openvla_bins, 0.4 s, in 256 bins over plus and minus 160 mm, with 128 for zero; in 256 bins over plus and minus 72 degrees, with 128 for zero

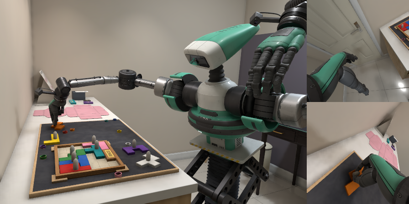R -502 101 1157, -3 99 16, -63 -15 77, 4, tips 15 32 124, 16 58 125, 7 44 72, -10 40 64, -21 39 58. L 243 -28 493, -4 99 16, 77 -7 63, 96, tips 15 12 123, 21 -106 124, 4 -106 125, -13 -107 122, -28 -104 102. Base. Camera 348, 4 -99 -16

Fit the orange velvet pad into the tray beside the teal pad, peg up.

151 98 95 128 125 128 1 128 128 128 128 128 128 128 128 126 128 128 127 129 129 126 128 128 128 128 128 128 255 128 128 128 128 128 128 128 128 128 128 128 128 128 128 128 128 128 128
